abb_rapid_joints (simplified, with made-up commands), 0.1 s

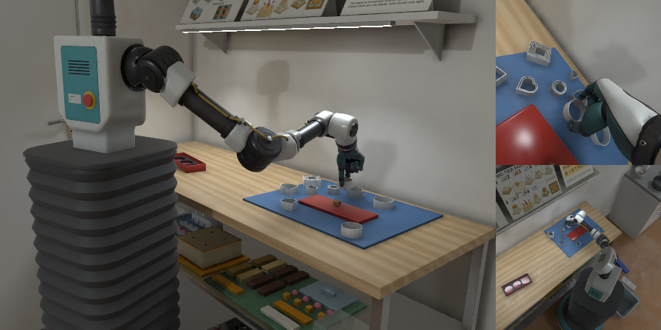R joints 22 46 77 51 -66 -13, 516 -531 79, 0 0 -100, 100 5 0, 29, tips 15 17 125, 15 77 126, 6 44 66, -10 41 59, -22 40 54. Torso joints 403. Base. Camera -915 -1019 500, 83 50 -25, 52 -85 1
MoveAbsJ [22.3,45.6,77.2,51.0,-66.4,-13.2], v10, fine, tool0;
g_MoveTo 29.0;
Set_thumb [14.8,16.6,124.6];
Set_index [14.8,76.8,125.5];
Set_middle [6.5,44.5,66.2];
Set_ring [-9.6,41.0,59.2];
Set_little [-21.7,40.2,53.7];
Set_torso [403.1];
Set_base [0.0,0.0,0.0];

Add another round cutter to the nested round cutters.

MoveAbsJ [29.0,36.1,74.1,40.5,-69.0,-13.2], v500, fine, tool0;
g_MoveTo 13.7;
Set_thumb [14.9,22.2,124.1];
Set_index [16.0,70.7,124.3];
Set_middle [6.5,44.6,66.2];
Set_ring [-9.7,41.2,59.1];
Set_little [-21.5,40.2,53.5];
